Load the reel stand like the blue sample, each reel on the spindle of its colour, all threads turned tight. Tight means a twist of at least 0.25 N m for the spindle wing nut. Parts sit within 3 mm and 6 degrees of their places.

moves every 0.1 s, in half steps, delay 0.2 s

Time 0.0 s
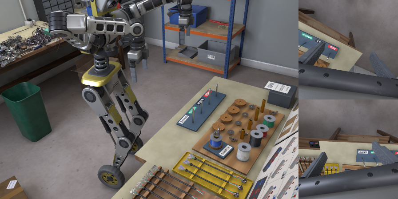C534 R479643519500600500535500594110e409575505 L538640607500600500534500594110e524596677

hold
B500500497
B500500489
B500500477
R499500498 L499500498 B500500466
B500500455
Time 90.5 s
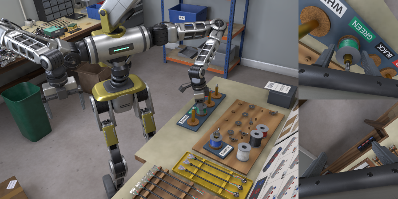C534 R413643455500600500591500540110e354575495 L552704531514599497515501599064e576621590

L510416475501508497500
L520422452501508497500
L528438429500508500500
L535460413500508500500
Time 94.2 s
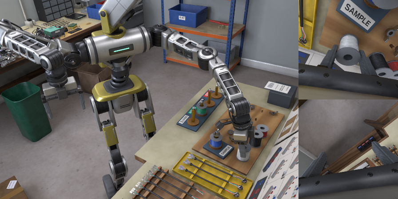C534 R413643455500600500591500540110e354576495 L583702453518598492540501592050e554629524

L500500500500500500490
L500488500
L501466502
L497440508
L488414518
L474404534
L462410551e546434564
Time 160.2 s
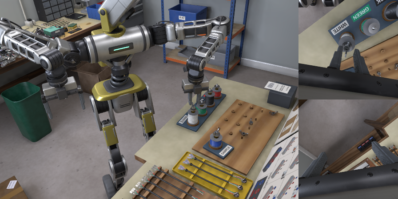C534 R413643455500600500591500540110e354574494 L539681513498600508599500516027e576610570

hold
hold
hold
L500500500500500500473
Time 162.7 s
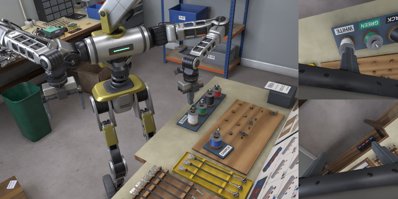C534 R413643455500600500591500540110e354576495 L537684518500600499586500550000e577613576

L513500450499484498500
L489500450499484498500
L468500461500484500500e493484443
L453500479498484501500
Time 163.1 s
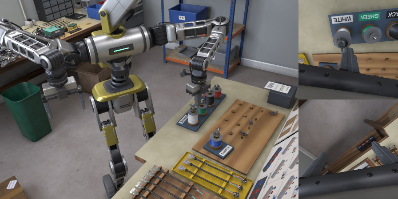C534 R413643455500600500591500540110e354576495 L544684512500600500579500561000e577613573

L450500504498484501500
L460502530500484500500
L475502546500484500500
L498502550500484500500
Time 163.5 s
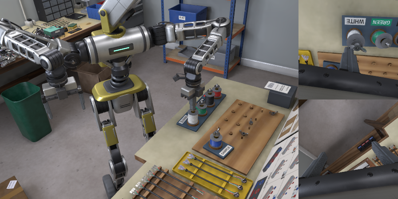C534 R413643455500600500591500540110e354575495 L535684507500600500571500570000e576611564

L524500544500484500500
L541500529501484502500
L550500506500484500500
L546500480502484499500
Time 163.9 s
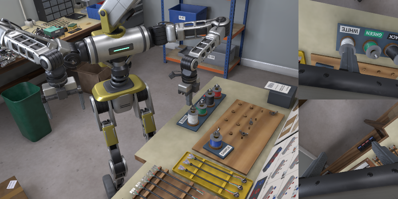C534 R413643455500600500591500540110e354575495 L534684516500600499562500578000e577612573

L534500461502484499500
L513500450499484498500
L488500451500484500500e496486446
L466500462498484501500e492482445
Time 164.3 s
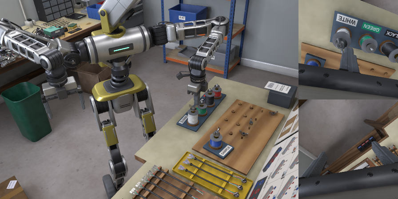C534 R413643455500600500591500540110e354575495 L543684514500600500552500585000e577613576

L452500480497484499500e491490454
L452500508499484498500
L458500529498484501500
L477500545499482503500
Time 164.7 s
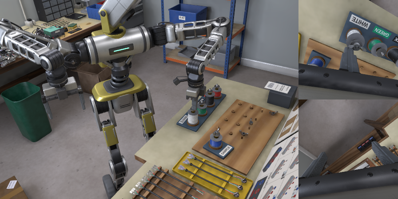C534 R413643455500600500591500540110e354576495 L539685507500600500543500590000e576611565

L502500551501482502500
L526502544503484501500
L541502529502484499500
L550500502500484500500
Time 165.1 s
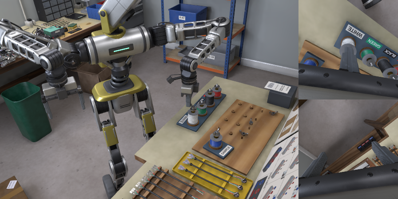C534 R413643455500600500591500540110e354576495 L533684514500600499529501596000e576612570

L548500479500484500500
L532500460500484500500
L508500450499484498500e496486452
L486500452499484498500e495484442
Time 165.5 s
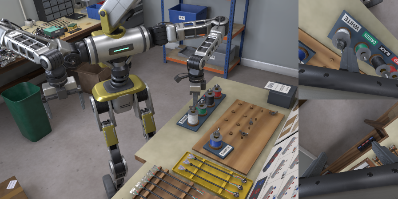C534 R413643455500600500591500540110e354576495 L542685516500600500517500598000e577614577

L466500462500484500500
L454500486500484500500
L450500509498484501500
L459500533498484501500
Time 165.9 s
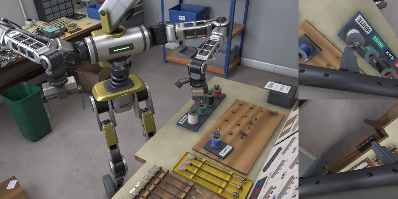C534 R413643455500600500591500541110e354575495 L540685507500600501505499600000e576611567

L479500547500484500500
L504502550500484500500
L526502544500484500500
L544500524500482500500
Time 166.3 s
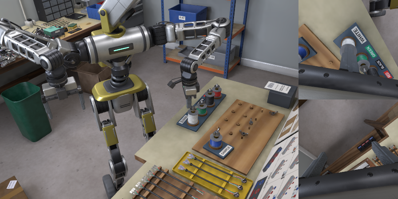C534 R413643455500600500591500540110e354575495 L533685512500600499493501600000e576612567

L549498505501484502500
L535490497502484499500
L515482494502484499500
L499482481500490500500
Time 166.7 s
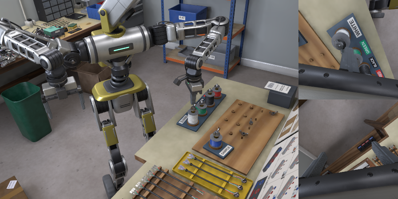C534 R413643455500600500591500540110e354575495 L540685518500600499481500598000e577614578

L494486468
L495494476e499488475
Le498490490
hold
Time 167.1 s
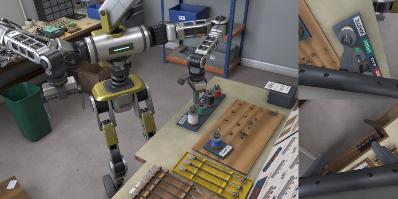C534 R413643455500600500591500540110e354575495 L541681514500600500473500596000e577612575

hold
L495500498500500500527
L489500498
L486500497
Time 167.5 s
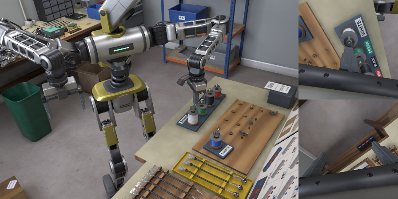C534 R413643455500600500591500540110e354575495 L541681513500600500473500596000e577611574

L488502496
L492514497
L497524499
L501528502
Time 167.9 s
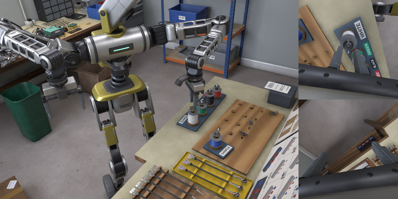C534 R413643455500600500591500540110e354575495 L538681512500600500473500596027e577611572

L500524500
hold
L500504500
hold
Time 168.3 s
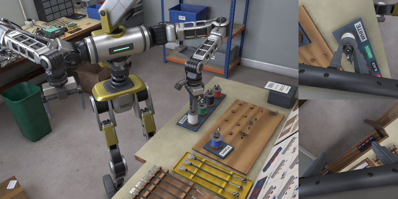C534 R413643455500600500591500540110e354575495 L538687512500600500473500596027e577613570

hold
L500500500500500500473
hold
hold
hold
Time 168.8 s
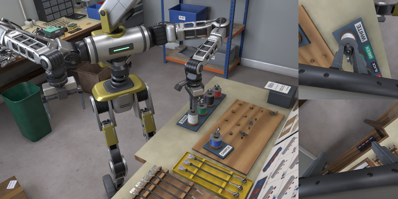C534 R413643455500600500591500540110e354575495 L538687512500600500473500596015e577613570

L500500500500508500500
L500500500500544500500
L500500500500584500500
L500502500500604500500e499494498
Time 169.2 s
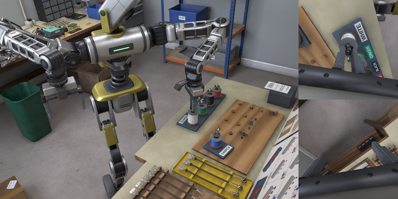C534 R413643455500600500591500540110e354575495 L538687512500600500476500597015e577613570

L500502500500604500500
L500502500500588500500
L500502500500570500500
L499500498500562500500
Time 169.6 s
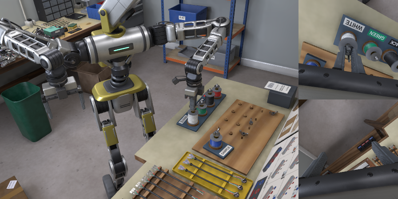C534 R413643455500600500591500540110e354575495 L538687512500600500550500586015e577612570

L499500498500560500500
L499500498500562500500
L499500498500562500500e499494496
L499500498500562500500
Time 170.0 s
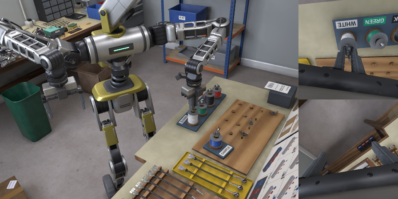C534 R413643455500600500591500540110e354575495 L538687512500600500584500554015e577613570

L499500498500560500500
L497500499500546500500
L498500501500532500500
L500500500500494500500
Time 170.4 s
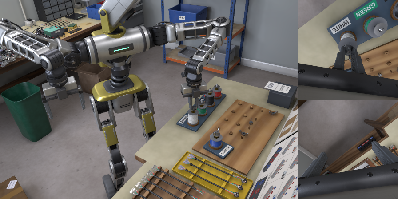C534 R413643455500600500591500540110e354575495 L538687512500600500599500516015e576612570

hold
hold
L500500500500498500500
hold
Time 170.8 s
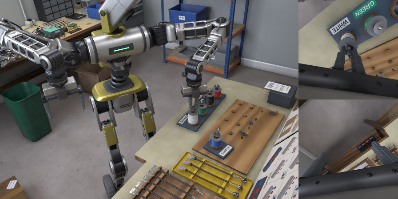C534 R413643455500600500591500540110e354575495 L538687512500600500599500515015e577612570

L500500500500500500539
hold
hold
hold
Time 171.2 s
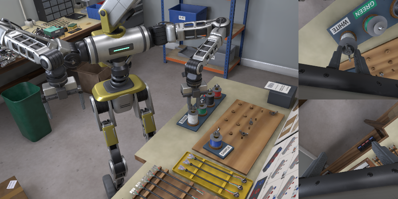C534 R413643455500600500591500540110e354575495 L538687512500600500599500516029e577612570

L500496500500498500500
L504482499500490500500
L511472496500482500500
L521474492500472500500
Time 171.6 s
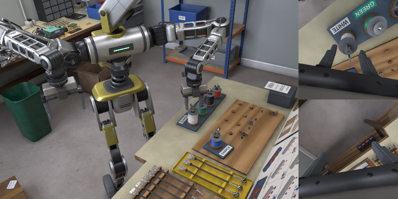C534 R413643455500600500591500540110e354575495 L538687512500600500598500517054e577612570

L529482487500466500500
L533490485500464500500
L533496485500464500500
L535500484500462500500
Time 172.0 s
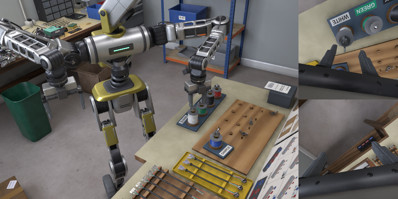C534 R413643455500600500591500540110e354575495 L543682510500600500592500538054e577611572

L534502483500462500500e499494496
L534504483500464500500
L533504485500464500500
L534504487500464500500
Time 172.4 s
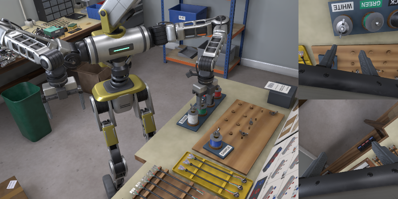C534 R413643455500600500591500540110e354575495 L551682506500600500578500563054e577611572

L535506484499464498500
L534508483499464498500
L533508485500464500500
L533508485500464500500
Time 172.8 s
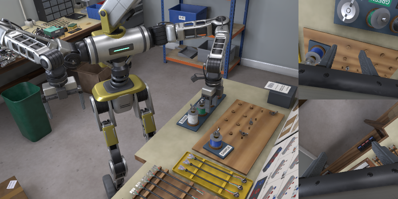C534 R413643455500600500591500540110e354575495 L558683503500600500558500582054e577611571

L532508483500464500500
L532510483500464500500
L533510485500462500500
L533510485499462498500
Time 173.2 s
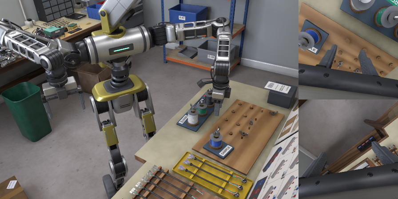C534 R413643455500600500591500540110e354575495 L565685500500600500533500594054e576612569

L533512485499464498500e498498484
L533512485500464500500e497498482
L533512485500464500500
L531514486500464500500
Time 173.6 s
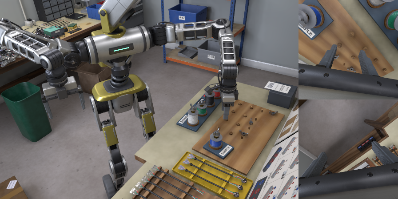C534 R413643455500600500591500541110e354575495 L573687496500600500506500600054e576613566

L531514486499464498500
L531516486499464498500
L531516486500464500500
L531516486500464500500
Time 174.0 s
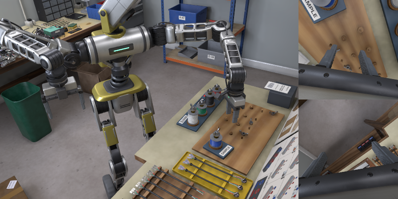C534 R413643455500600500591500540110e354575495 L580690493500600500478500598054e575614562

L529518487500464500500
L529520487498462501500
L527522487499462498500
L525524488499464498500
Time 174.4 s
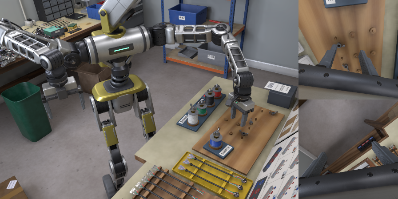C534 R413643455500600500591500540110e354575495 L586694490500600501452499588054e575616558

L524526489500466500500
L518528491500466500500
L510526494499472498500
L504514499499484498500
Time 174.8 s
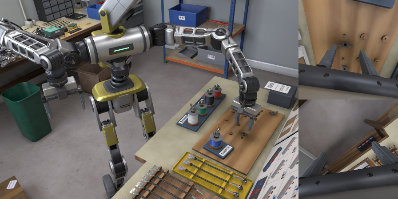C534 R413643455500600500591500540110e354575495 L592699488500600500430499571054e573619553

hold
hold
L501518497498504501500
L502534495498508501500
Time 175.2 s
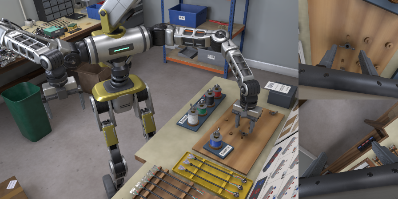C534 R413643455500600500591500540110e354575495 L592702487500600500423500563054e573621551

L500538496e493516483
L499528498e495510487
L500514500e498504494
hold
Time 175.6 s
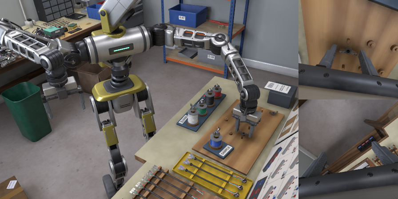C534 R413643455500600500591500540110e354575495 L593708487500600500425500566054e572624549

L500500500
hold
L500500500500500500460
L500500500500500500460
L500500500500500500460
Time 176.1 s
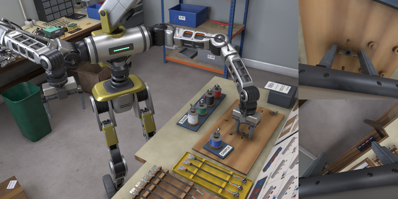C534 R413643455500600500591500540110e354575495 L593710487500600499425501566054e571624549

L500500500500500500490
L500500500500500500490
L500500500500500500490
L499498503
L491486510500504500500
L479470523500506500500
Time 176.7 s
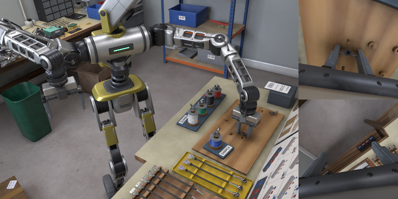C534 R413643455500600500591500540110e354575495 L593710487500600499425501566040e571624549

L460460546500512500500
L443456563501516502500
L435456570501520502500
L432458574501520502500
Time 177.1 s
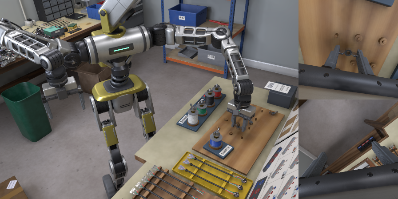C534 R413643455500600500591500540110e354575495 L588704492500600499428501570040e574620557

L429458577503520501500
L429460577502520499500
L431462576500520500500
L431462576501520502500
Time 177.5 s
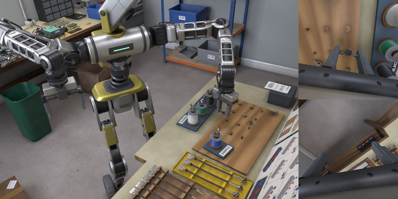C534 R413643455500600500591500540110e354575495 L573695508500600499439501580040e577615576

L430466574503520501500
L437474570503518501500
L457492549501512502500
L476512526500506500500
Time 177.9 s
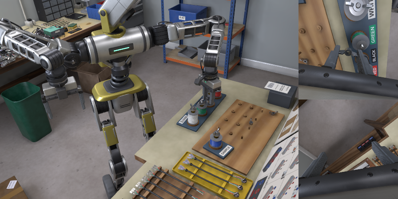C534 R413643455500600500591500540110e354575495 L556686526500600499454501589040e576617593

L491514510
hold
L500500500501500502500
hold
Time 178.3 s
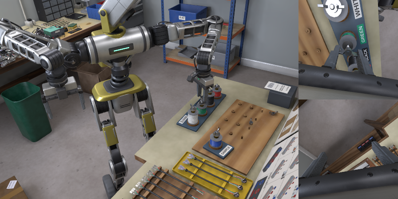C534 R413643455500600500591500540110e354575495 L551687531500600499457501590040e574619599

hold
hold
L499504498
L499510498
L499510498
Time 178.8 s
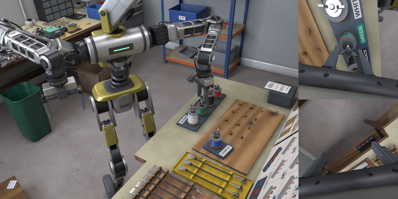C534 R413643455500600500591500540110e354575495 L551687531499600499457500590040e574619599

L500508500
L500508500
L500508500
L500508500
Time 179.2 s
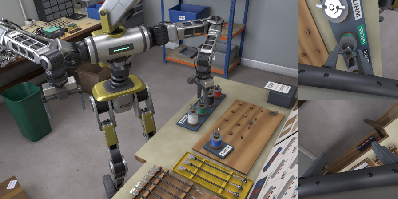C534 R413643455500600500591500540110e354575495 L551689531499600499457500591040e574619598

L500508500
L500508500
L500506500
L500504500
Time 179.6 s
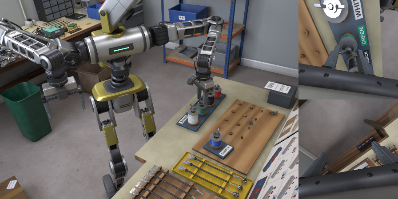C534 R413643455500600500591500540110e354575495 L551691531499600499457500590040e574619597

L501506502
L501510502
L501512502500508500500
L500500500500500500500
hold
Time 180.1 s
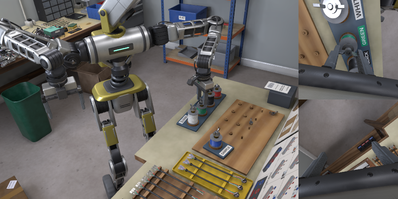C534 R413643455500600500591500540110e354575495 L551691531499600499457501591040e575619597

hold
hold
hold
hold
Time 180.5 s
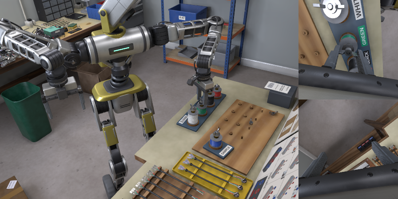C534 R413643455500600500591500540110e354575495 L551691531500600499458501591040e574619597

L500500500500546500500
L500500500500592500500
L500500500500610500500
L500500500500610500500
L500500500500612500500
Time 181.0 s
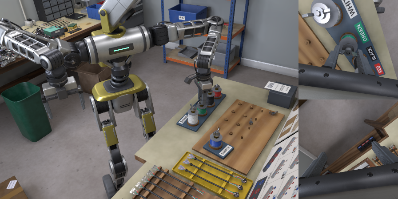C534 R413643455500600500591500540110e354575495 L551691531499600499490501599040e574620597

L499500498500604500500
L499500498500564500500
L501500497499524498500
hold
